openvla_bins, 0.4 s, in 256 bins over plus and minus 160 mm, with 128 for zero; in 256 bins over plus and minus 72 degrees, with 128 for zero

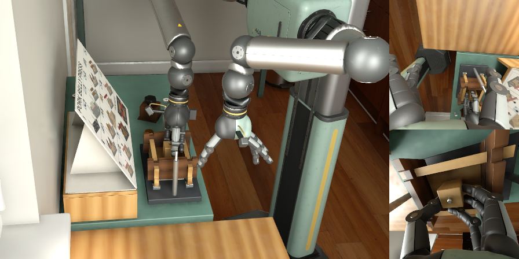R -63 55 1693, -10 90 42, -4 -43 90, 35, tips 0 -28 145, 23 22 145, 0 25 146, -23 -8 140. L 91 82 1445, -6 83 55, -98 4 -17, 126, tips 0 76 145, 23 -102 129, 0 -74 147, -23 -102 129. Base. Camera 1078, 6 -83 -55

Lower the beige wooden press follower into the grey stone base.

125 133 131 129 131 123 39 128 128 128 128 128 128 128 128 128 128 128 128 128 128 128 128 128 128 255 128 128 128 128 128 128 128 128 128 128 128 128 128 128 128
